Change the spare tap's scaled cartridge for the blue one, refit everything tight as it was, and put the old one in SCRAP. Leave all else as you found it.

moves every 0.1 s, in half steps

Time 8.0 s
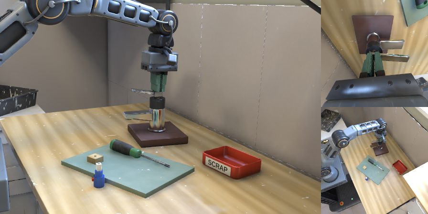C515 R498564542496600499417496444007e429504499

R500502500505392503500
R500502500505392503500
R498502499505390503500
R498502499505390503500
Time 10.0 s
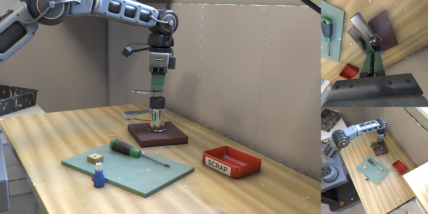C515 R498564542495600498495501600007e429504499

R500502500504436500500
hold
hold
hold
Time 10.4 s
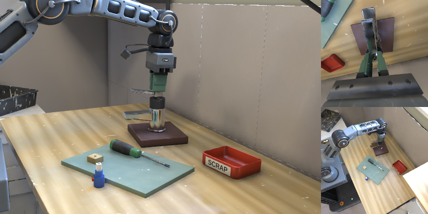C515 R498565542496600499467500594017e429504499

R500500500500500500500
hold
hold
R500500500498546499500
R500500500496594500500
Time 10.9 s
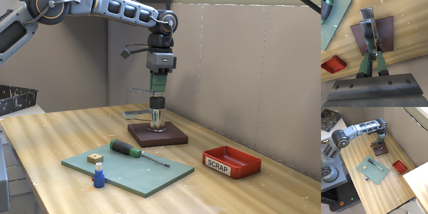C515 R498564542496600499481500598017e429503499

R501500498496608500500
R501500498496608498500
R500500500495608497500
R500500500494608499500
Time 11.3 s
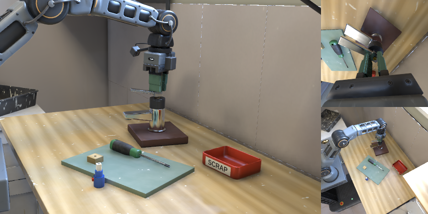C515 R498564542496600499559503581017e428503499

R500500500496610500500
R500500500496610500500
R500500500494608499500
R500500500495608497500
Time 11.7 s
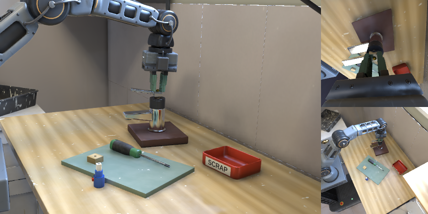C515 R498564542495600498599505510017e429504499

R500500500496608498500
R500500500496608498500
R500500500496608500500
R500500500496610500500
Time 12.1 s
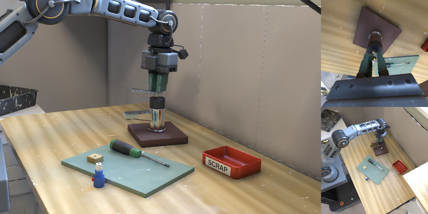C515 R498564542496600499575503433017e429503499

R501500498494610499500
R500500500494608499500
R499500502496608498500
R500500500496608498500
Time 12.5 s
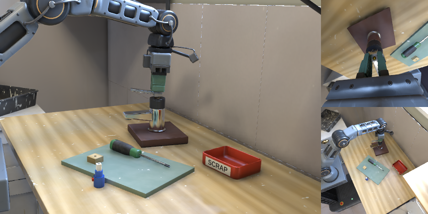C515 R498564542496600499500499400017e429504499

R501500498496608500500
R500500500494608499500
R500500500495610497500
R500500500496608498500
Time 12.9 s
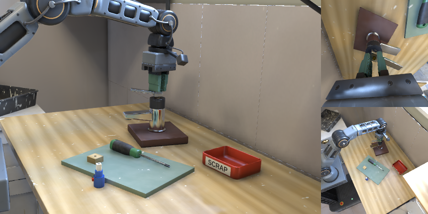C515 R498564542496600499426496433017e429504499

R500500500496608498500
R500500500494608499500
R500500500496610500500
R500500500496610498500
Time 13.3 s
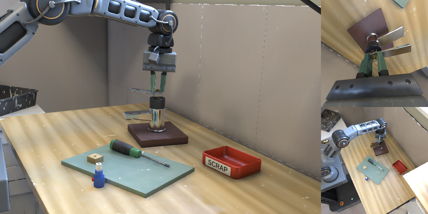C515 R498564542495600498400495499017e429504499

R501500498495608497500
R500500500494600499483
R500500500497562501500
R500500500500522500500
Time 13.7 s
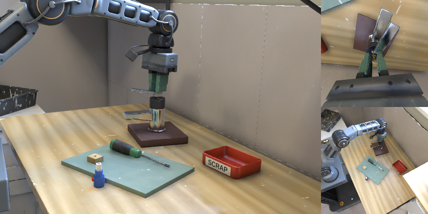C515 R498564542495600499429497570017e429504499

hold
hold
hold
R500500500500492500500
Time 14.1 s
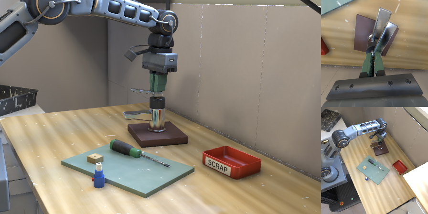C515 R498564542495600499430498571007e429504499

R500500500503452499500
R500500500504412500500
R500500500504396500500
R500500500505392503500
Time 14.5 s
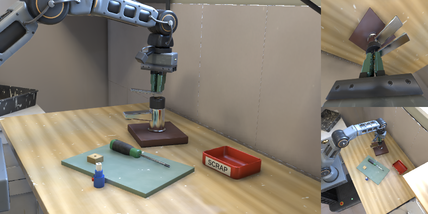C515 R498564542496600498403497524007e428503499

R500500500505392503500
R500500500504392500500
R499500502504390500500
R499500502504390502500
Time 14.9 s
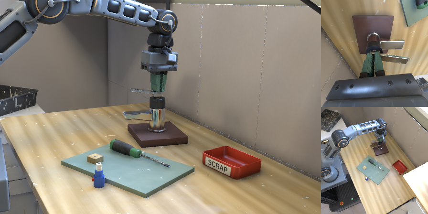C515 R498564542497600499412497453007e428503499

R500500500504392502500
R498500499504392502500
R498500499504392502500
R498500499504390502500
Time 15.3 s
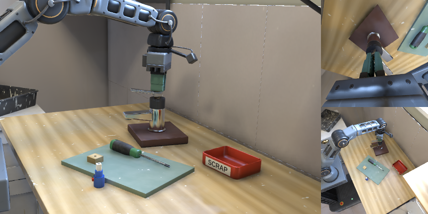C515 R498564542497600499486498401006e428503499

R498500499504390502500
R498500499504392502500
R498500499504392502500
R498500499504392502500
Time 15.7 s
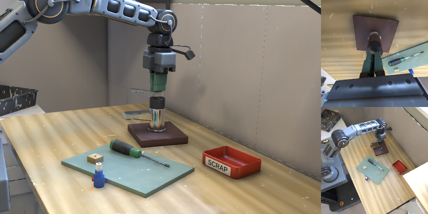C515 R498564542497600499564501423006e428503499

R498500499504392502500
R498500499504390502500
R498502499504390502500
R498502499504392502500
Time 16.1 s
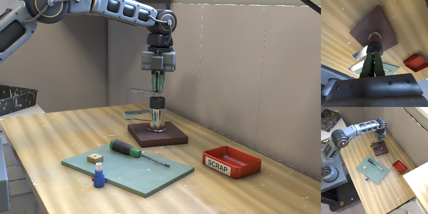C515 R498564542498600499600502496006e428503499

R498502499504392502500
R498502499504392502500
R500502500504392502500
R500502500502392501500
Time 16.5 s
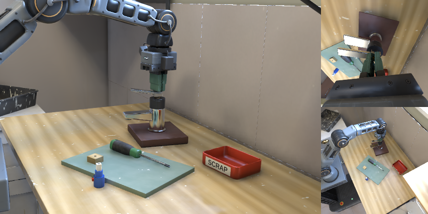C515 R498564542498600499570502571007e428503499

R500502500503392499500
R500502500504392500500
R500502500504392502500
R500502500502398501510
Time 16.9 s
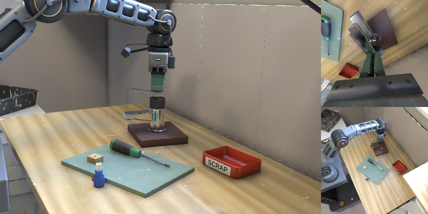C515 R498564542498600499495501600007e428503498

R500502500503436499500
hold
hold
hold
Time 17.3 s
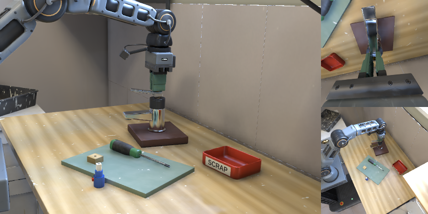C515 R498564542498600499467500594015e427502498

hold
R501498498500500500500
hold
hold
hold
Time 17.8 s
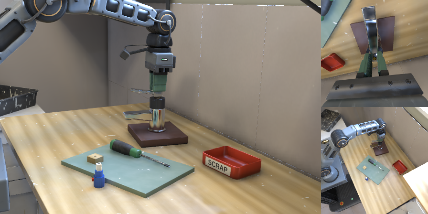C515 R498564542498600500467500594017e427502498

R500500500500546500500
R500500500498594499500
R500500500497608501500
R499500502497608501500
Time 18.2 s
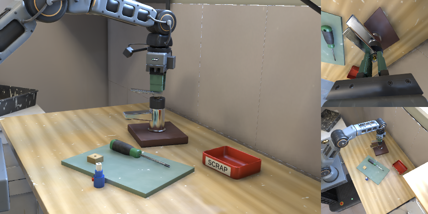C515 R498564542498600500532501595017e428502498

R500500500498608499500
R500500500498608499500
R500500500498610499500
R500500500498610499500
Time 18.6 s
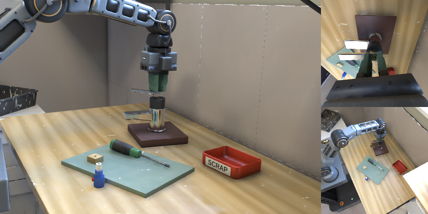C515 R498564542498600500592502540017e428502498

R500500500498608499500
R500500500497608501500
R500500500497608501500
R500500500498608499500
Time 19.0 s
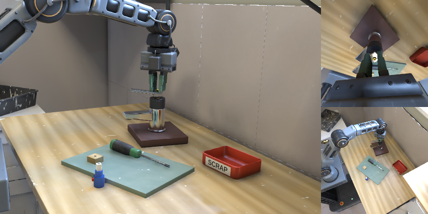C515 R498564542498600499591501459017e428502498

R500500500498608499500
R500500500498610499500
R500500500498610499500
R500498500500608500500
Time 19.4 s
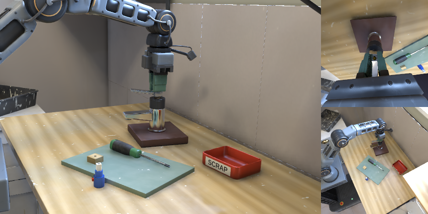C515 R498564542498600499531500405017e428502498

R500500500500608500500
R501500498497608501500
R500500500497608501500
R500500500498610499500
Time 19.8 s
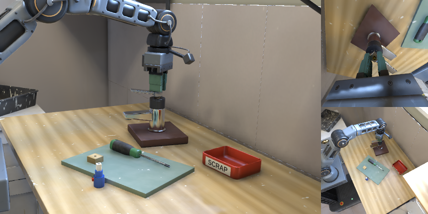C515 R498564542498600500450499413017e428503498

R500500500498610499500
R500500500498608499500
R500500500498608499500
R500500500498608499500
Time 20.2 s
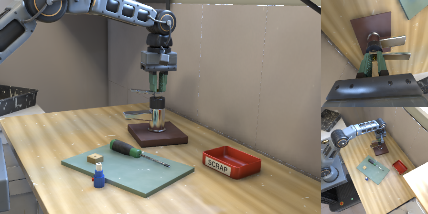C515 R498564542498600500402498478017e428502498

R500500500498608499500
R500500500497608501500
R500500500497608501500
R500500500498602499483
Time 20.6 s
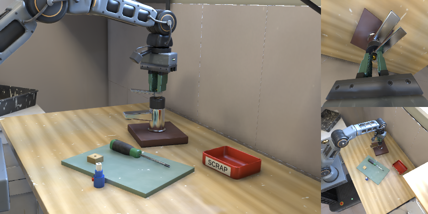C515 R498564542498600499418499557017e428503498

R500498500500564500500
R500498500500522500500
R501500498
hold
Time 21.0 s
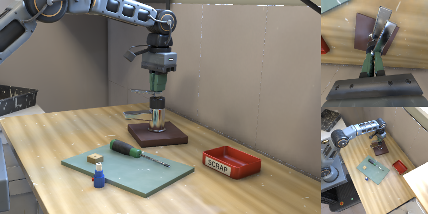C515 R498564542498600500430499572007e428502498

hold
R500502500500492500500
R500502500500452500500
R500502500502412501500
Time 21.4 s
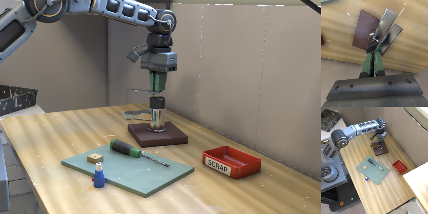C515 R498564542498600499414499552007e428502498

R500502500503394499500
R500502500503392499500
R500502500502392501500
R500502500502392501500
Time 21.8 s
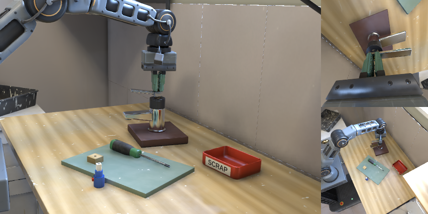C515 R498564542499600499404499472007e427502498

R500502500502390501500
R500502500502390501500
R500502500503392499500
R500502500503392499500
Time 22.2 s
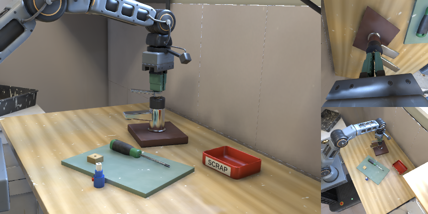C515 R498564542500600500456499410007e427502498

R500502500502392501500
R500502500502392501500
R500502500502392501500
R500502500500392500500
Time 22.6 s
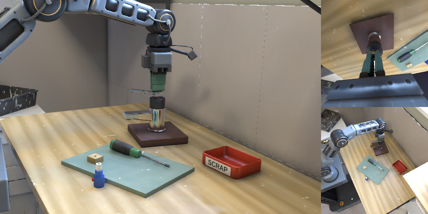C515 R498564542499600500537500407007e427502498

R500502500501390498500
R500502500503390499500
R500502500500392500500
R500502500500392500500
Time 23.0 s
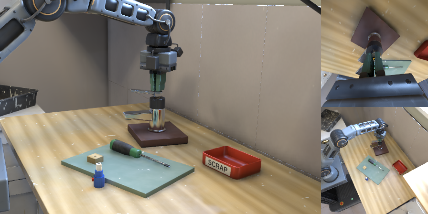C515 R498564542500600500594500465007e427502498

R500502500500390500500
R500502500500392500500
R500502500500392500500
R500502500501390498500
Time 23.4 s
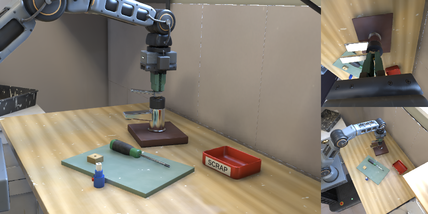C515 R498564542500600500589500546007e427502498

R500502500501390498500
R500502500500392500500
R500502500500392500500
R500502500500392500500
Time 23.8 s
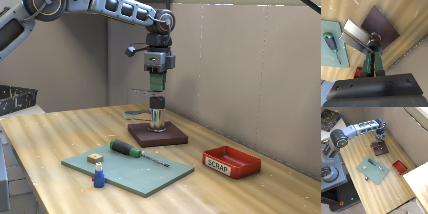C515 R498564542500600500526500597007e427502498

R500502500500390500500
R500502500501398498510
R500502500500438500500
R500502500500478500500
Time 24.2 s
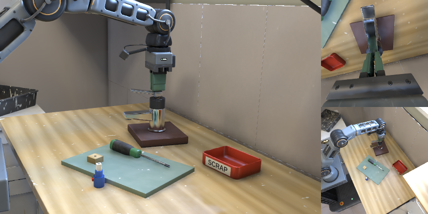C515 R498564542500600500467500594011e427502498

hold
hold
hold
R500498500500548500500
R500498500500594500500
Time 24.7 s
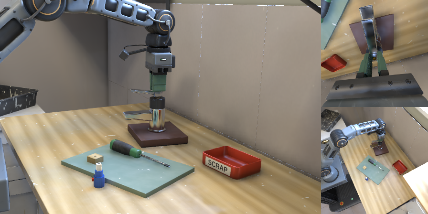C515 R498564542500600500481500598017e427501498

R500500500500608500500
R500500500500608500500
R500500500500608500500
R500500500500608500500
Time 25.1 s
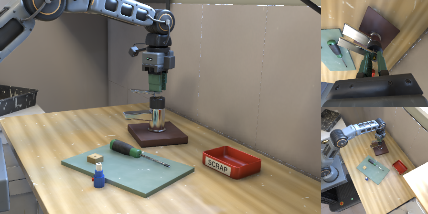C515 R498564542500600500559500581017e427501498

R500500500500610500500
R500500500502608501500
R500500500502608501500
R501500498499608502500
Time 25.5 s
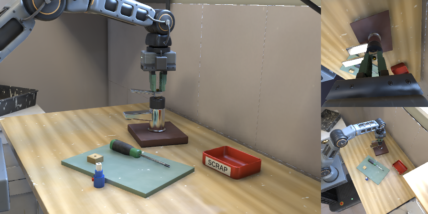C515 R498564542500600501599500510017e427501498

R500500500499608502500
R500500500500610500500
R498500499500610500500
R500500500500608500500
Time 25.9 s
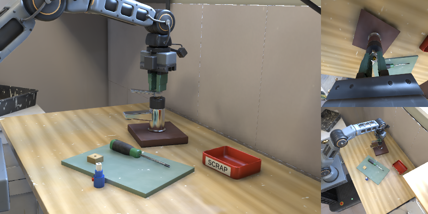C515 R498564542500600500574500433017e427501498

R500500500500608500500
R500500500500608500500
R500500500500608500500
R500500500502610501500
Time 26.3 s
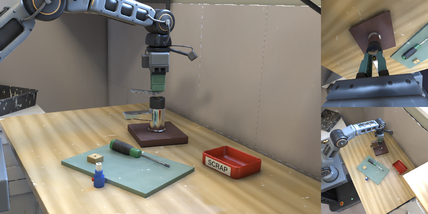C515 R498564542500600500501500400017e427501498

R500500500502610501500
R500500500500608500500
R500500500500608500500
R500500500500608500500
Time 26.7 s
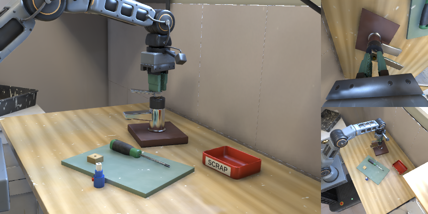C515 R498564542500600500426500432017e427501498

R501500498500610500500
R500500500500608500500
R500500500500608500500
R500500500502608501500
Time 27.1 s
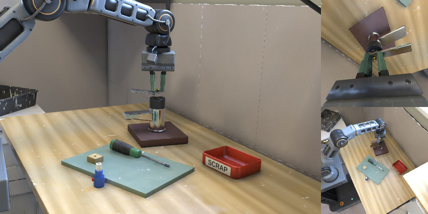C515 R498564542500600500400500499017e427501498

R500500500502608501500
R500498500500602500500
R500500500500564500500
R500500500
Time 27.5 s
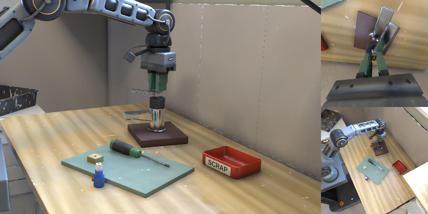C515 R498564542500600500429500570017e427501498

hold
R500500500500500500483
hold
hold
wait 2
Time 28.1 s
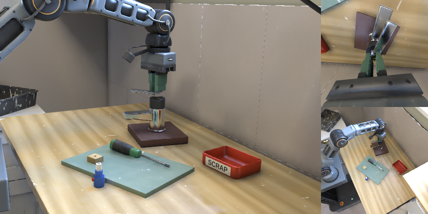C515 R498564542500600500430500571008e427501498

hold
R500500500500492500500
R500500500500454500500
R500498500500412500500
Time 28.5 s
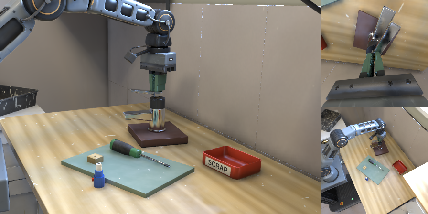C515 R498564542500600500420500559007e427501498

R500498500500394500500
R500498500500392500500
R500498500500392500500
R500498500500392500500
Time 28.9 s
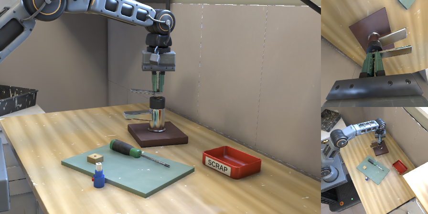C515 R498564542500600500402500482007e427502498

R500498500500392500500
R500498500500392500500
R500498500501390498500
R500496500501390498500
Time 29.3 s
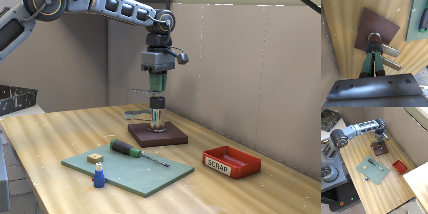C515 R498564542500600500448500415007e427502498

R498496499500392500500
R498496499500392500500
R498496499500392500500
R498496499500392500500
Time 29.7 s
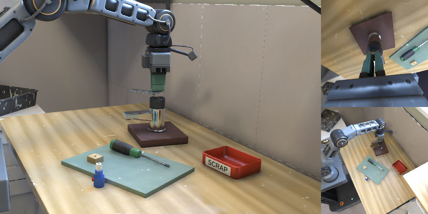C515 R498564542500600500527500404007e427501498

R498496499500390500500
R498496499500392500500
R498496499500392500500
R498494499501390498500
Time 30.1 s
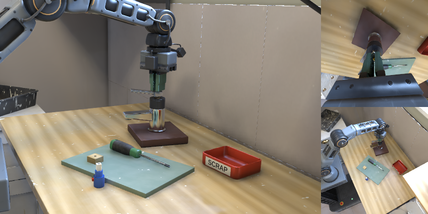C515 R498564542500600500590500456007e427501498

R500494500500390500500
R500498500500392500500
R500502500500392500500
R498500499500392500500
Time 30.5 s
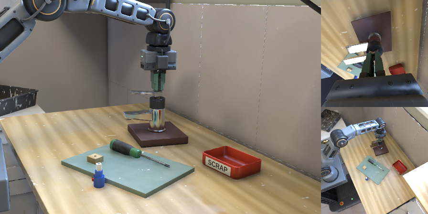C515 R498563542500600500593500537007e427501498

R500498500501392498500
R500500500501390498500
R501500498500390500500
R501500498500392500500
